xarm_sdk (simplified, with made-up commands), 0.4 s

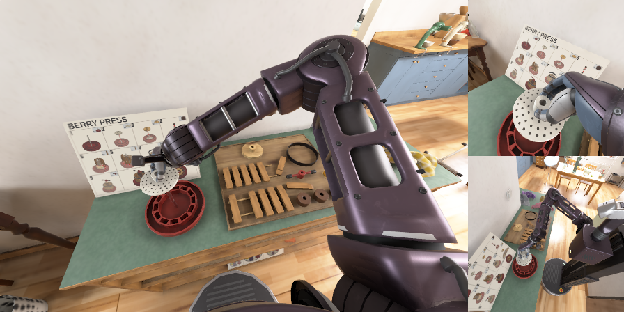R 428 147 1025, -14 43 -89, 95 30 0, 22, tips 13 20 104, 20 55 105, 4 55 105, -9 35 47, -18 35 43. Base. Camera 129 -16 1382, 67 -13 -74, -19 -98 0
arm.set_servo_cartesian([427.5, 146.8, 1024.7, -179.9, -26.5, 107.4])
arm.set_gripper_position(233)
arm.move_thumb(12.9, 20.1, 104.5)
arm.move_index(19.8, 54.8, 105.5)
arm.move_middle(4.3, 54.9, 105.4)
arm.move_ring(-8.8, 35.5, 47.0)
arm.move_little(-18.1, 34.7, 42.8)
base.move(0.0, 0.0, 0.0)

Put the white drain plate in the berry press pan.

arm.set_servo_cartesian([428.4, 147.0, 1015.6, -180.0, -26.6, 107.4])
arm.set_gripper_position(79)
arm.move_thumb(13.9, 38.5, 98.9)
arm.move_index(18.1, 44.3, 102.5)
arm.move_middle(4.4, 46.0, 102.2)
arm.move_ring(-8.6, 35.2, 47.1)
arm.move_little(-17.1, 33.9, 43.6)
base.move(-0.1, -0.1, 0.0)
